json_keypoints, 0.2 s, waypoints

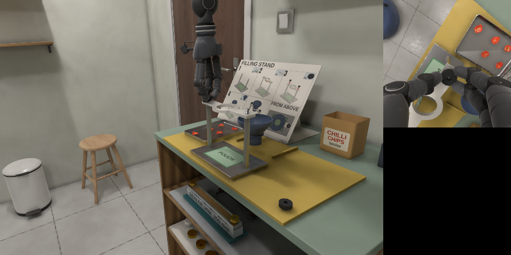R 905 -153 207, 0 0 -100, 99 15 0, 17, tips 0 -20 176, 15 20 178, -15 19 178. Base. Camera 232 -606 386, 74 58 -34, 60 -80 -5
{"arm": {"points": [904.9, -153.4, 327.0, 887.0, -156.3, 207.0, 923.8, -150.6, 207.1], "thumb": [0.0, -20.1, 176.0], "index": [15.2, 20.2, 177.7], "middle": [-15.2, 19.0, 177.8]}, "base": [0.0, 0.0, 0.000]}

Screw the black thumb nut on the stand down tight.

{"arm": {"points": [905.0, -152.2, 327.7, 894.4, -154.0, 207.6, 916.7, -150.2, 207.7], "thumb": [0.0, -13.3, 173.9], "index": [15.2, 14.3, 175.5], "middle": [-15.2, 13.1, 175.5]}, "base": [0.0, 0.1, 0.000]}
